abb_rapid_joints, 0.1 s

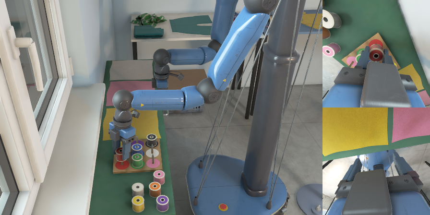R joints -28 -1 104 0 -103 28, 386 -52 816, 0 0 -100, 0 -100 0, 94. L joints 10 19 79 -5 -91 35, 567 318 822, 10 10 -99, 70 -71 -1, 40. Torso joints 703. Base. Camera 480 1312 1682, -5 -83 -55, -100 7 0
T_ROB_R: MoveAbsJ [-28.1,-1.2,104.3,0.0,-103.1,28.1], vmax, fine, tool0;
T_ROB_R: g_MoveTo 94.0;
T_ROB_L: MoveAbsJ [9.6,18.8,79.2,-4.9,-91.4,34.5], vmax, fine, tool0;
T_ROB_L: g_MoveTo 40.2;
Set_torso [702.6];
Set_base [0.0,0.0,0.0];

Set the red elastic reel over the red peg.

T_ROB_L: MoveAbsJ [9.6,18.8,78.2,-4.9,-90.4,34.6], vmax, fine, tool0;
T_ROB_L: g_MoveTo 36.9;
Set_base [0.0,-0.1,0.0];
